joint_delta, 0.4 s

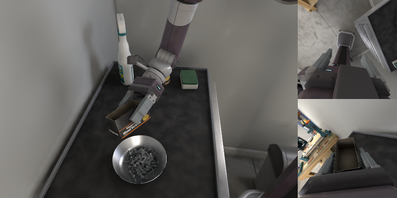R joints 58 67 6 96 -82 -65 -142, 468 -461 119, 88 30 -38, 13 -91 -40, 71. L joints -41 3 12 120 0 45 41, 287 -9 295, 0 0 -100, 0 -100 0, 94. Torso joints 921. Camera 640 -109 536, -42 -60 -68, -81 58 -1

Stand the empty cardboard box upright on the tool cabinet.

R553557470425553539393496 L501496508497500499499500
